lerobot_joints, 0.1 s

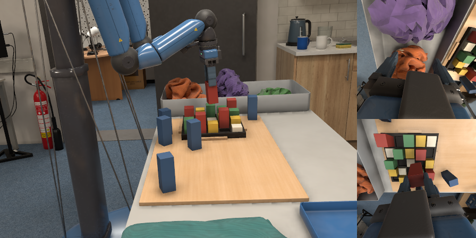R joints -22 6 111 -1 -114 11, 438 -71 209, 6 1 -100, 19 -98 0, 37. L joints 10 6 107 0 -112 -10, 454 282 185, 0 0 -100, 0 -100 0, 94. Torso joints 815. Base. Camera 382 -1309 480, -6 95 -32, 100 4 -6
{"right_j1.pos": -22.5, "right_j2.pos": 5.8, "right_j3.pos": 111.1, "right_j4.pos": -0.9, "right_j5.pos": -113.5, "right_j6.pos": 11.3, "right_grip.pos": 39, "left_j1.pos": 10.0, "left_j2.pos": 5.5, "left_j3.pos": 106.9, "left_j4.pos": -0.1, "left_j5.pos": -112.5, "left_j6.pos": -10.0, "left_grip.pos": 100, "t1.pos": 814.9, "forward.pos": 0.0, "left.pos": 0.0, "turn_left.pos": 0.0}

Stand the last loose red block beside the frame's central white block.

{"right_j1.pos": -28.9, "right_j2.pos": 10.3, "right_j3.pos": 102.9, "right_j4.pos": -0.5, "right_j5.pos": -112.8, "right_j6.pos": 25.4, "right_grip.pos": 29, "left_j1.pos": 10.0, "left_j2.pos": 5.5, "left_j3.pos": 107.0, "left_j4.pos": 0.0, "left_j5.pos": -112.5, "left_j6.pos": -10.0, "left_grip.pos": 100, "t1.pos": 814.9, "forward.pos": 0.0, "left.pos": 0.0, "turn_left.pos": 0.0}
